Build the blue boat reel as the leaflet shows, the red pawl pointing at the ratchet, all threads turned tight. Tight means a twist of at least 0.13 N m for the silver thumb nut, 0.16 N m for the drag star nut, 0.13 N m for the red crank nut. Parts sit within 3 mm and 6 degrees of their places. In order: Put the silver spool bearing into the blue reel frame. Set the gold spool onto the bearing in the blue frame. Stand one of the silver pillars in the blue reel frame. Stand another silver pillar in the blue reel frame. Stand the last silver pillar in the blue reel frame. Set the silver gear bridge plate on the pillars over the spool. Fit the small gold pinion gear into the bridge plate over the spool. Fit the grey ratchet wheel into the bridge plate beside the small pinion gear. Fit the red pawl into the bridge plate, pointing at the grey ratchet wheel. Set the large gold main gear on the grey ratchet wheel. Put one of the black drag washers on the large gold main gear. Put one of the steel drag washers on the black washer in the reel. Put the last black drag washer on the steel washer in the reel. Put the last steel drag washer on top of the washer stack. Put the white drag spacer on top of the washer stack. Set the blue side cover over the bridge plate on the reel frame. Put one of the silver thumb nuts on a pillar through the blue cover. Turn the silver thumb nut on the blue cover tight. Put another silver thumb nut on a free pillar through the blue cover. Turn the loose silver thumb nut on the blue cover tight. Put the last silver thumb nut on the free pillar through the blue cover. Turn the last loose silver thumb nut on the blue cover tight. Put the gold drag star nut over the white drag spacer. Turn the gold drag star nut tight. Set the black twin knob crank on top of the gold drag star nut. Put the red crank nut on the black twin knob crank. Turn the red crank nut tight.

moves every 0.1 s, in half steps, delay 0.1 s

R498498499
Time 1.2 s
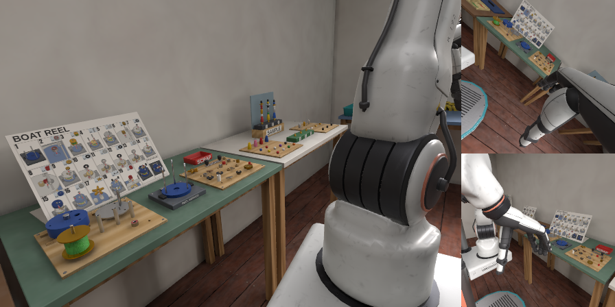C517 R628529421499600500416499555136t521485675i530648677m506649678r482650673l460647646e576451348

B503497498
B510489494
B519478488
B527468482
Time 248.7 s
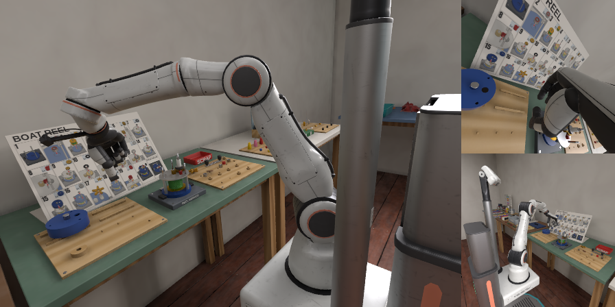C517 R396576438517598514450497586011t524544654i525589657m509562605r486557594l470555584e507507391

R418530441503474495500
R419530441505474494500
R425532445505476496500
R436534453504480499500
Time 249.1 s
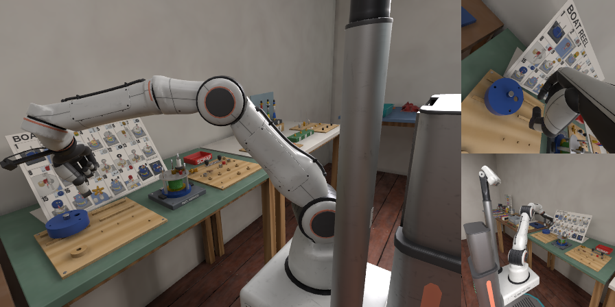C517 R378583426520596520434498575011t524544654i525589657m509562605r486557594l470555584e493517387

R455532468504486499500
R476520484502490501500
R493508498499496502500
hold
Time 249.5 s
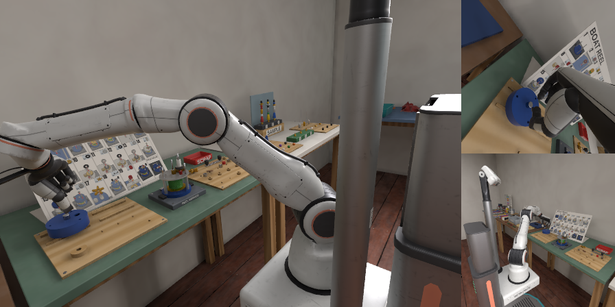C517 R369589420520595525427497568011t524544654i525589657m509562605r486557594l470555584e488521386

hold
hold
hold
hold
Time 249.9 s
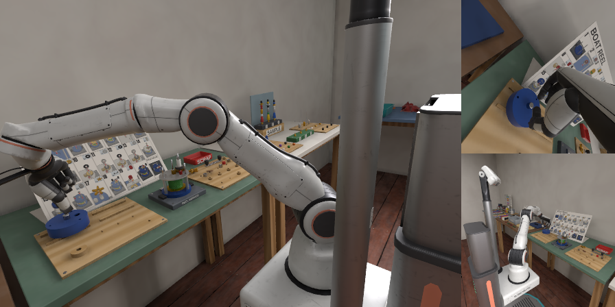C517 R369589420519595524427498568011t524544654i525589657m509562605r486557594l470555584e488521386

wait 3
R504496499
hold
hold
R502498501
hold
R502500501
R502514501
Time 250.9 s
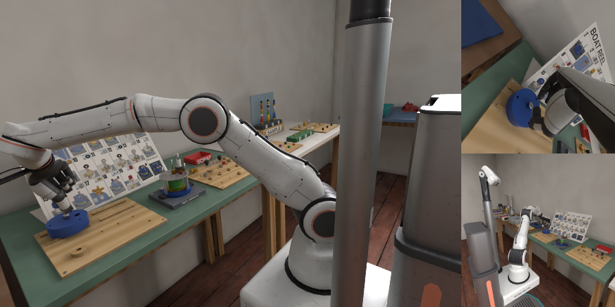C517 R369589420519595524427497568011t524544654i525589657m509562605r486557594l470555584e488521386

R502528501
R501534502502500499500
R502530501
R502516501
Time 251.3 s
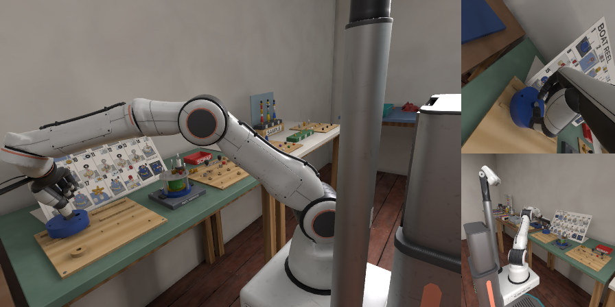C517 R369596420520595525427497568011t524544654i525589657m509562605r486557594l470555584e487522386

hold
hold
R504498499t500504500i500497500
Rt500506500i500495500
Ri500495500
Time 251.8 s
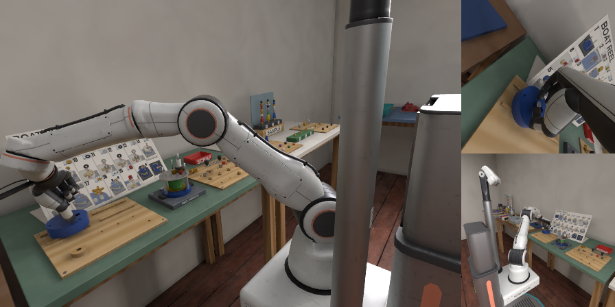C517 R369597420519595525427497568008t524546655i525588657m509562605r486557594l470555584e487522386

Rt500498500i500495500
Ri501495500
Rt501501499i501497499
Rt501508497i501494496m500500497r500500497l500501497
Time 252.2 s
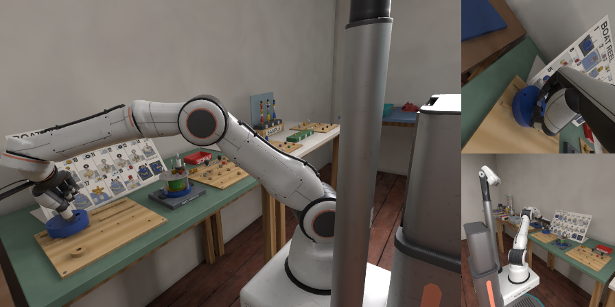C517 R369597420519595525427497568005t524546655i526583657m509562605r486557594l470555584e487522386

Rt502514494i502490493m500500495r500500496l501500496
Ri502490494r500500496l501501496
Rt501506498i501494498m500500495r500500496l501501496
Rt500504499i500496499m500500496r500500496
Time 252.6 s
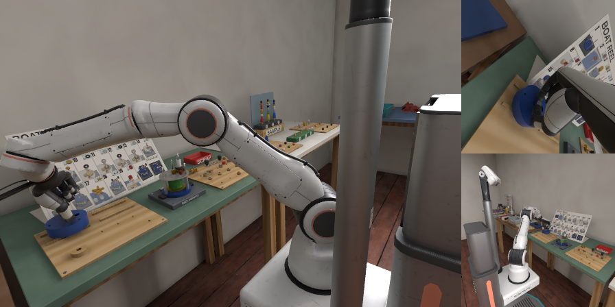C517 R369597420519595525427497568002t525549653i526582655m509562600r486557590l470556580e487522386

Rm500500496r499500496l500501497
Rm500500496r499501496l500501497
Rt500507498i501493497m500500496r500501496l500501497
Rm500500496r500501496l500501497
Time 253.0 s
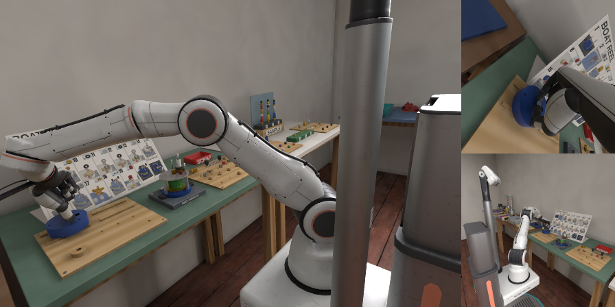C517 R369597420519595525427497568002t524549654i526582656m509562594r486558584l470558576e487522386

Rm500501496r500501497l500501497
hold
Rm500502498r499502498
hold
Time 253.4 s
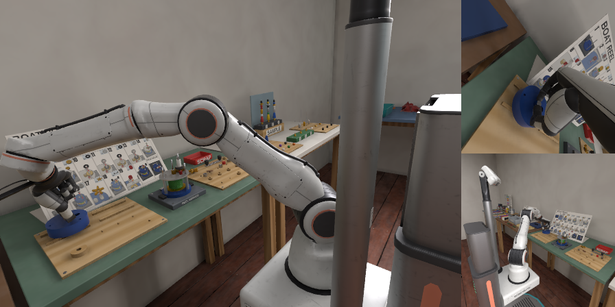C517 R369597420519595525427497568003t524549654i526582656m509564589r486559580l469559573e487522386

hold
R502482501
R505464503
R516448510t501507497r500502499
R531440520
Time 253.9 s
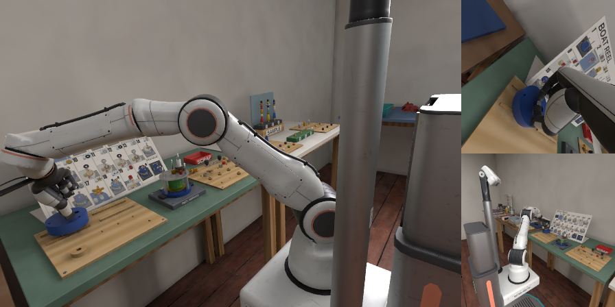C517 R369592421519595525427497568003t524549654i526582656m509564589r485560580l469559572e489520386

R554434534t502509496i502492496
R570432546t502510496i502490496
R578438550t502512495i502489495
R581442553t502513495i502487494
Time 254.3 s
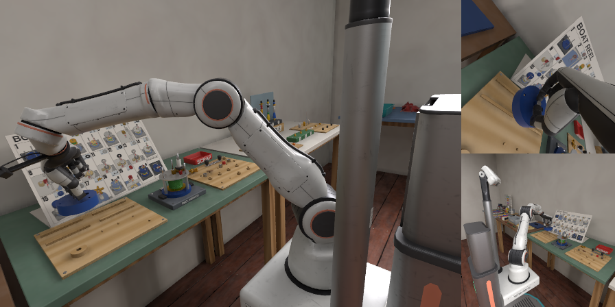C517 R381579429519595525427497568003t524549654i526582657m509564589r486561579l469559572e502509389

R585444554t502514494i503486493
R586448556
R586454556
R586454557
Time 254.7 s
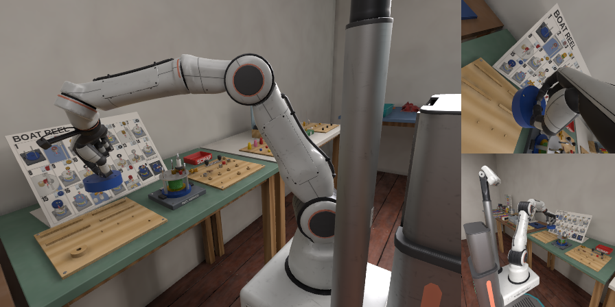C517 R399568440518595524427497568002t524549654i528581657m509564589r486561579l469559572e519501391

R589454559
R589458559
R588464557
R591466558
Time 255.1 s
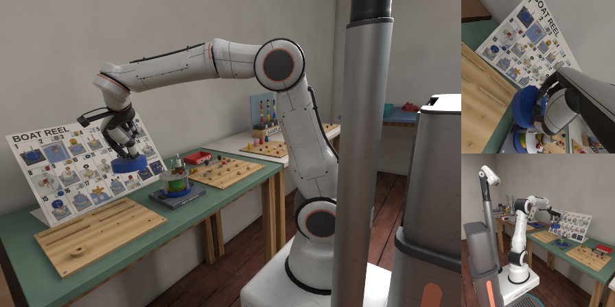C517 R418559453519595524427497568002t524549654i528581657m509564589r486561579l469559572e535496391

R591470558
R589476561
R579490553
R562506540
